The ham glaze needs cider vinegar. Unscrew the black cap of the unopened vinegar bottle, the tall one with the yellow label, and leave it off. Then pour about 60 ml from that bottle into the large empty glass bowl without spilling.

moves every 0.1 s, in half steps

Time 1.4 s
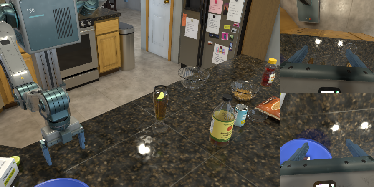C531 R431654405500600500578500562110e378633471 L490561595500600500578500563110e480527683

R496498500 L496498500
L498498498
L503502488494496503500
L510510469487488506500
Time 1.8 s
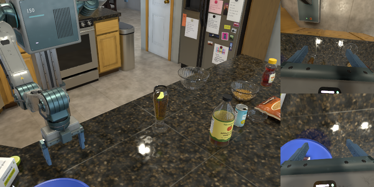C531 R431654405500600500578500563110e378633471 L490562594499600498577502564110e480527682

L521518443477478511500
L533528420468470516500
R500498500 L542536396460460523500
L550542377453450532500
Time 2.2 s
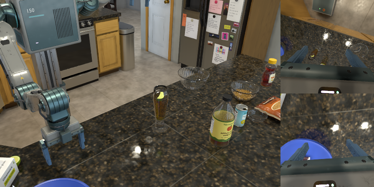C531 R431654405500600500578500563110e378633471 L497567578490597478562524575110e489535679

L559546366450440540500
L566550359448432550500
L574556360448424558500
L583564367449420566500
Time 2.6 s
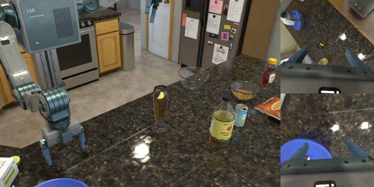C531 R431654405500600500578500563110e378633471 L509577554479580443514560579110e501552672

L590570379452416572500
L597578396455418578500
L597586418459420577500
L594592441462424575500
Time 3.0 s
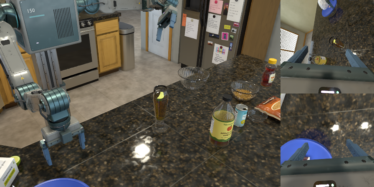C531 R432654405500600500578500563110e378633471 L527592535483551415448568551110e506578666

L586594462468432570500
L574590477471440562500
L561582491476450553500
L548568498483460540500
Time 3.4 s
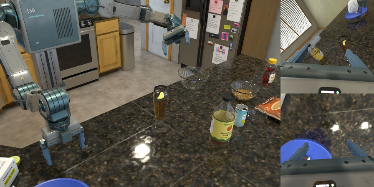C531 R431654405500600500578500563110e378633471 L540608531500532405413547516110e503596665

L533548504487472528500
L517526504494484515500
L502508504497492506500
L496500502
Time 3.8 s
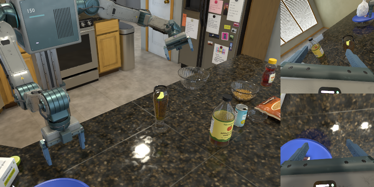C531 R431654405500600500578500563110e378633471 L544613531506528404408539506110e500602665

hold
hold
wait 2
L495494505
L493492505
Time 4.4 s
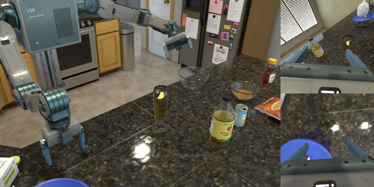C531 R431654405500600500578500563110e378633471 L544613531506528404408539505110e500602666

hold
hold
hold
R498496500500500498460 L498498500
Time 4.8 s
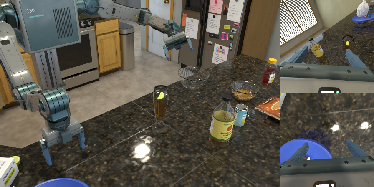C531 R431654405500600500578500563110e378633471 L543613532506528404408539505110e501600666

R506486503501502494460 L509504493498496502500
R519474506501504490460 L520512484497490506500
R531458510502506484460 L532522468493484513500
R544446515503506477469 L543530451492480517500
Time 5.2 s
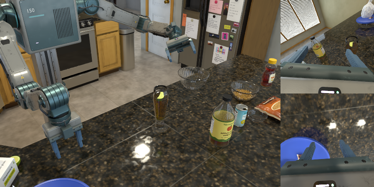C531 R435649407507600501579494561070e379632470 L548616528511526404406534499110e499611661

R552432518505508471500 L548538428493476523500
R559420521504510467500 L548542410493470525500
R559412523504510465500 L546544398495466525500
R555410526506510463500 L544544394495464523500
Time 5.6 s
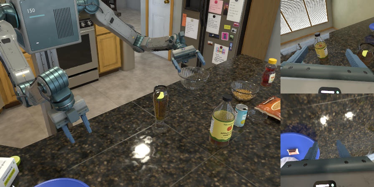C531 R447635410527596502580477556053e382629470 L557624512524525406404520480110e494636637

R551410526506510463500 L545546400494462519500
R549410526504510463500 L547550406496460517500
R552410528504510463500 L548552412500458516500
R552410530504510463500 L546552416502460518500
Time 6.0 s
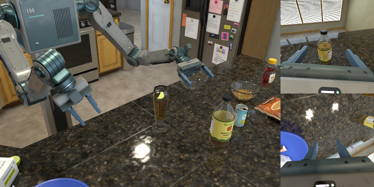C531 R456619415547588502576458550053e384626469 L566634494543527414410508458110e487648610

R548420529504510467500 L537546423504464518500
R539430526503508473500 L526538432504470516500
R529444521504506479500 L516528446503476512500
R520454518502504484500 L509520457503482510500
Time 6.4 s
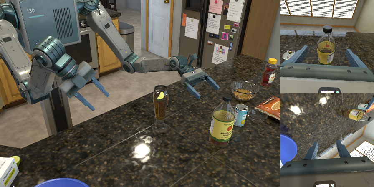C531 R464608419561579501571446545053e387625470 L571641482554533423418501443110e482649590

R512470513503504488500 L503510473
R503484508501502494500
hold
hold
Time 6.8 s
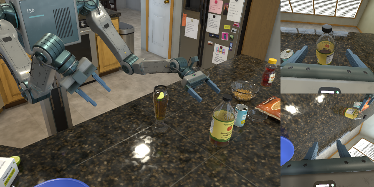C531 R465605420564577500569443544053e387625471 L572642480556535425420500440110e481649584

hold
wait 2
R496496500
R494494501
hold
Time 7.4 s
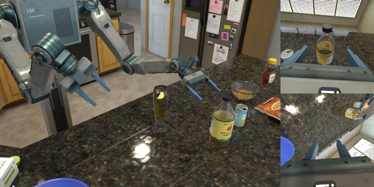C531 R465605420564577500569443544053e387625471 L572642480556535425420500440110e481649585

hold
hold
R496498500526532501500 L503514494
R496498500552564500500 L512532484
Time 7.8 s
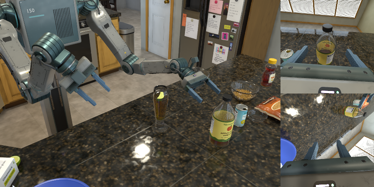C531 R464605420563577500573440531053e387624471 L572644479556535425420500441110e481649584

R498498500570586500500 L521556475500498500500
R498498500576592499500 L528570466
R498498500577594501500 L537576455
R496498502577594501500 L542570445
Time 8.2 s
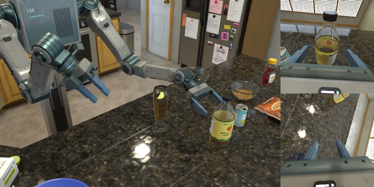C531 R464605420563577500571442460053e387625471 L578656472556535425420500440110e481646578

R496498502577594501500 L544552443
R496498502578594499500 L538534447
R496498500578594499500 L533520456
R496496500576592499500 L526512463
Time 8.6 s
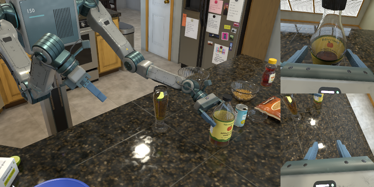C531 R464605420564577500530475408053e387625471 L586664463556535425420500440110e486636565

R496496502577592501500 L519508470
R498496502573588502500 L514506478
R498496502550562500500 L507502489
R498496500526532499500
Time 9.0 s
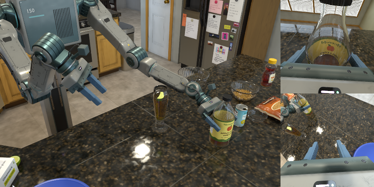C531 R465605420564577500485513402053e387625471 L589665459556535425420500440110e490627558

R496498502
L494494503500500500460
L496494502500500500460
L496494502500500500460
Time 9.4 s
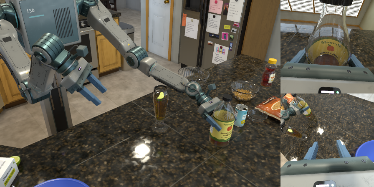C531 R464605420564577500482515403053e387625471 L589665459556535425420500440090e490626558

L496494502500500500460
L496494502500500500490
L496494502500500500490
L496494502500500500490
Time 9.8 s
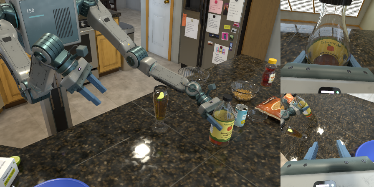C531 R464605420564577500483515403053e387625471 L589665459556535425420500440089e490626558

hold
hold
hold
hold
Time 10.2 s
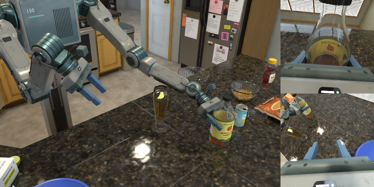C531 R464605420564577500483515403053e387625471 L589665459556535425420500440089e490626558

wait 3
R500496500
hold
hold
R498498502
hold
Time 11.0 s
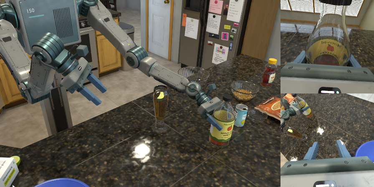C531 R465605420564577500483515403053e387625471 L589665459556535425420500440089e490626558

L494492503
L494478501
L494458497498502500500
L487428493498504498500
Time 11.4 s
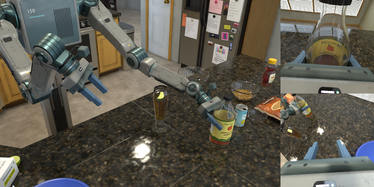C531 R465606420564577501483515403053e387625471 L589663458556535425420499440089e490627558

L477404491502508496500
L448398482507516495500
L424400467511524493500
L402414455513532490500
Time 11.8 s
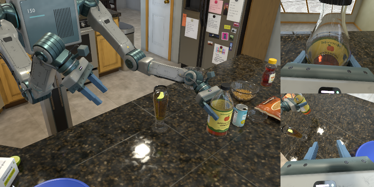C531 R465605420564577500483515403053e387625471 L581648454549538421414505449089e488631560

L391428450513536488500
L385440449513538486500
L381448450514540482500
L379454448514540480500
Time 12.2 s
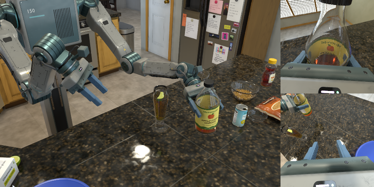C531 R465605420564577501483515403053e387625471 L561639445533542416406516471089e482634557

L377460446511538477500
L376468442509536475500
L376476438507534473500
R503498508502502500500 L378484438507532471500
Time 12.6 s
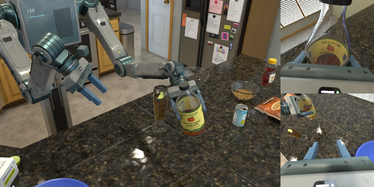C531 R465605420564577501483515403053e387625471 L540635434521543412405532493089e474636551

R514500514502504500500 L378488442504530469500
R527502525504506502500 L375496450504530467500
R536502532506508501500 L376500460502530468500
R538502536508510501500 L388506473501526472500
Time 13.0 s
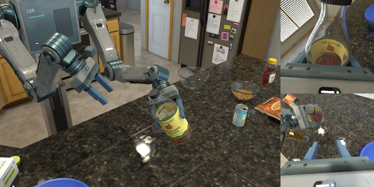C531 R470606424563578501479518404053e391624474 L519636425513542410414550510089e462639545

R536502534508510499500 L405508483499522476500
R532502529506508499500 L424508491498518480500
R527502525506506499500 L437506495498514484500
R520500520504506500500 L451504498499510488500
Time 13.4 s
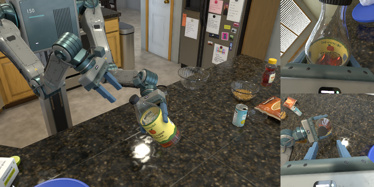C531 R476608428563577501474522406053e395624479 L506639423508540409421559519089e452643544

R516498516 L460500499499508490500
R507496511502504500500 L476496501
L486494504499502494500
R496496504500500500500
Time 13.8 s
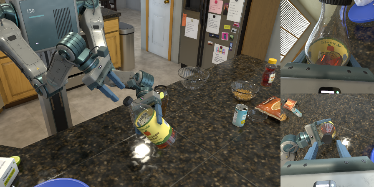C531 R478608429563577501472524407053e397624481 L502640422507539408424562520089e448644544

R496496504
hold
hold
hold
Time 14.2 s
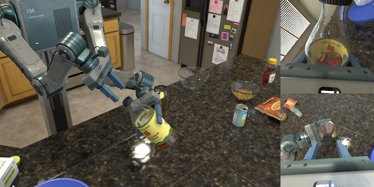C531 R478608429563578501472523407053e397624481 L502640422507539408424562520089e448644544

R496494504
R495492507 L496490504
hold
hold
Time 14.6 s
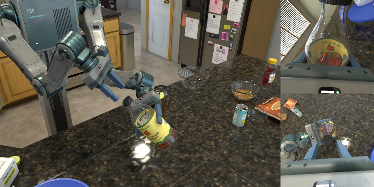C531 R478607430563578501472523407053e397624481 L502640422507539408424562520089e448644544

hold
R506510503
R518524502498498500500
R525534503
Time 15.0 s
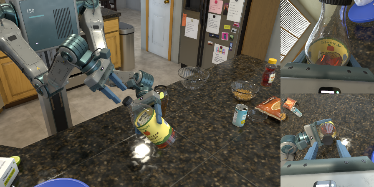C531 R480610430563578501473523406053e397624481 L502639422508539408424562520089e448644544

R523532503498498498500
R519526504498498498500
R514520502
R506510503498498500500
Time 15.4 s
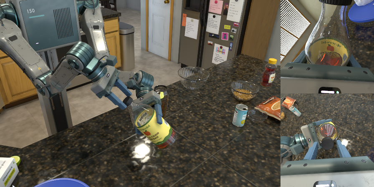C531 R484616429563577501474522406053e398625483 L502639422507539408424562520089e448644544

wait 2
R496496504500500500460
R496496504500500500460
R496496502500500500460
hold
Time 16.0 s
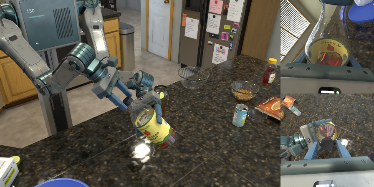C531 R485616429563578501474522406053e398625484 L502640422507539408424562520089e448644544

hold
hold
R496494504
R496494504500500498460
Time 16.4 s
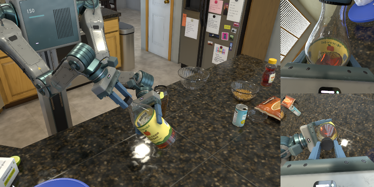C531 R484616429563578501474522406034e398625483 L502640422508540408424562520089e448644544

R496494504498500498490
R496496504498500500490
R496496504500500500490
hold
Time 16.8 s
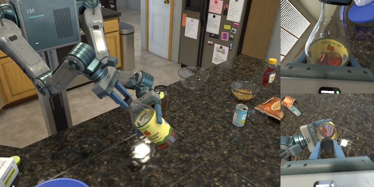C531 R484616429563578501474521406033e398625484 L502639422507539408424562520089e448644544

hold
hold
hold
hold
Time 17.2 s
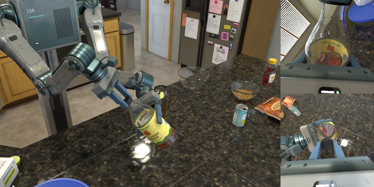C531 R484616429563578501474522406033e398625484 L502640422507539408424562520089e448644544

R496494504470466500500 L497492506504506498500
R496494504441430499500 L495494507510510497500
R496496504419402499500 L493496507514516498500
R496496502413394498500 L493498505516518498500
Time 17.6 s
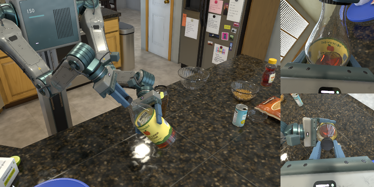C531 R484616429563577500506495400033e398625484 L502640423504542409425561525089e450643544

R498496502413394498500 L495498505516518496500
R496496504415396500500 L496498504514516496500
R496494504415396500500 L496496504514514498500
R497494506415396500500 L495496507514514498500
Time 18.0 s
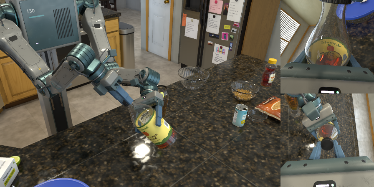C531 R485616429564577500561449439033e398625484 L502641423494550413429559538089e455640542

R495494507415396500500 L495496507514512498500
R495494505415396500500 L496496504514512498500
R495496505417398500500 L496496504514512496500
R495496505418398502500 L496496504514512498500
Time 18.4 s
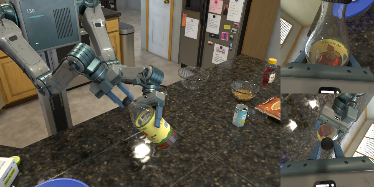C531 R485616429564577500576437517033e398625484 L501641423487556418433556549089e458636540

R495496505416398502500 L496496504514514498500
R495496505416396502500 L499496506514514498500
R495496505416396502500 L499496506514512498500
R493496505416396502500 L499496508514512498500
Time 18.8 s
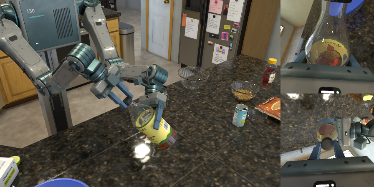C531 R485616429564577501542464584033e398625484 L500642424479562424438552559089e461632538

R493496505414398502500 L499494508514512498500
R492496503413398500500 L499494508514514498500
R492496503413398500500 L499494508514514498500
R492496503414398502500 L499494508514514498500
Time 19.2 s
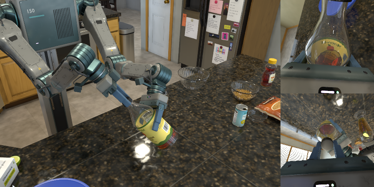C531 R485616430564577501481515597033e398625484 L500643424473568431444547568089e464626535

R492496503414398502500 L499494508514512500500
R492496501413398500500 L499496508514512500500
R492494501415398500500 L499494510514514498500
R494496503415398500500 L497492508512514499500
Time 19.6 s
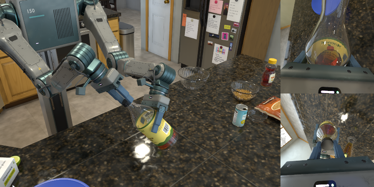C531 R485616429564577501432555548033e398625484 L500644425467573440450541577089e468620532

R494496503415398500500 L497492508512514499500
R496496502415398498500 L497492508510514499500
R496496504415398498500 L497494510512516499500
R496496504419402499500 L497492510510514499500
